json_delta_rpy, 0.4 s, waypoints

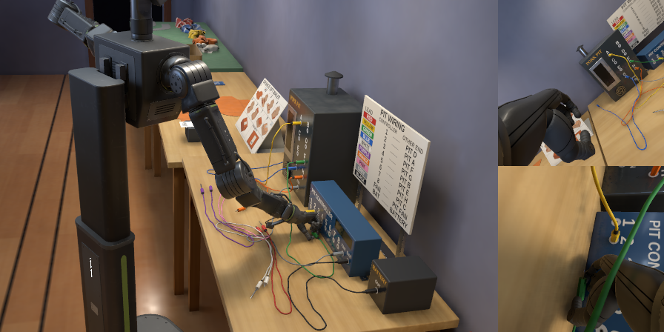R 465 -415 2, 18 -72 -67, 97 25 0, 13, tips 14 21 90, 14 57 92, 6 36 63, -8 34 56, -18 33 50. L 401 299 353, 29 -17 -94, -82 47 -34, 13, tips 14 -22 90, 14 -58 92, 5 -37 62, -8 -34 55, -18 -33 50. Base. Camera -832 -1374 994, 64 65 -42, 73 -68 5

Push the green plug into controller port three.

{"right": {"position": {"x": 0.0, "y": 0.0, "z": -0.9}, "rotation": {"roll": 0.1, "pitch": 0.0, "yaw": -0.1}, "grip": 0.06, "thumb": {"thumb_x": 0.0, "thumb_y": 5.0, "thumb_z": 0.0}, "index": {"index_x": 1.1, "index_y": -7.4, "index_z": 0.2}, "middle": {"middle_x": 0.0, "middle_y": 0.0, "middle_z": 0.1}, "ring": {"ring_x": 0.0, "ring_y": 0.0, "ring_z": 0.1}, "little": {"little_x": 0.4, "little_y": -0.7, "little_z": -0.6}}, "left": {"position": {"x": 0.3, "y": -0.7, "z": 0.1}, "rotation": {"roll": -0.1, "pitch": -0.1, "yaw": -0.1}, "thumb": {"thumb_x": 0.0, "thumb_y": 0.2, "thumb_z": 0.0}, "index": {"index_x": 0.0, "index_y": 0.7, "index_z": 0.0}, "middle": {"middle_x": 0.0, "middle_y": 0.1, "middle_z": -1.2}, "ring": {"ring_x": 0.0, "ring_y": 0.0, "ring_z": -0.3}, "little": {"little_x": 0.1, "little_y": -0.1, "little_z": 0.1}}, "base": {"forward": -0.1, "left": 0.9, "turn_left": 0.0}}
